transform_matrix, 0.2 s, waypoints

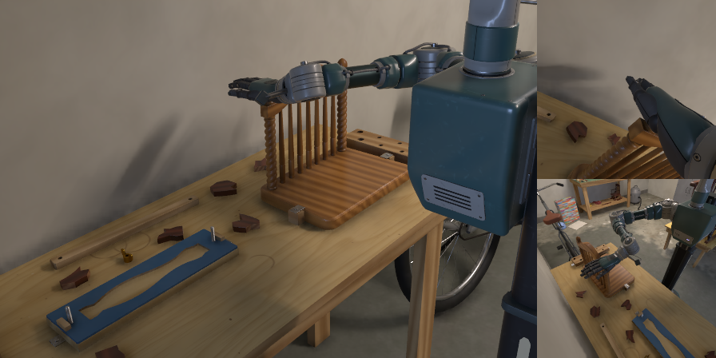R 651 -81 1022, 45 -8 -89, 88 -13 46, 29, tips 55 104 74, 26 143 97, 4 153 102, -17 144 98, -40 123 85. Base. Camera -336 868 1558, 63 -63 -46, -72 -69 -5
matrix: 0.152 0.879 0.453 0.651 0.988 -0.132 -0.076 -0.081 -0.008 0.459 -0.888 1.022; gripper: 0.029; thumb: 0.055 0.104 0.074; index: 0.026 0.143 0.097; middle: 0.004 0.153 0.102; ring: -0.017 0.144 0.098; little: -0.040 0.123 0.085
base: 0.000 0.000 0.000

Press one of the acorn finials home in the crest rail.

matrix: 0.155 0.873 0.463 0.651 0.988 -0.135 -0.077 -0.087 -0.004 0.469 -0.883 1.050; gripper: 0.030; thumb: 0.057 0.104 0.074; middle: 0.005 0.153 0.102; ring: -0.017 0.144 0.099
base: 0.000 0.000 -0.001
